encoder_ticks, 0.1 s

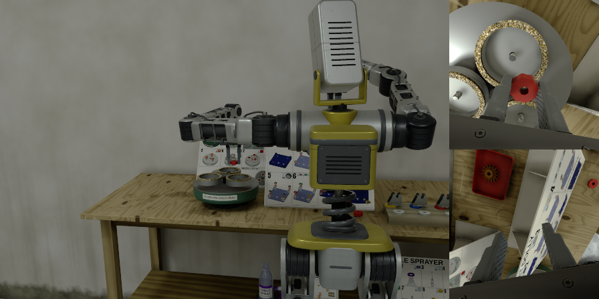R joints 114 0 -91 42 -72 106 -71, 530 -19 364, 1 0 -100, -90 -44 -1, 45. L joints 81 67 -77 92 87 -96 34, 451 385 164, -1 0 -100, 16 -99 0, 30. Torso joints 449. Base. Camera -1278 110 594, 96 17 -21, 17 -98 -3
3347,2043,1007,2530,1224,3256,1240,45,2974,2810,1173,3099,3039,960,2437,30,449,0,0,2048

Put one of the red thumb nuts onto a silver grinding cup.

3347,2043,1008,2531,1224,3256,1240,45,2957,2800,1170,3039,3022,985,2388,1,449,0,0,2048
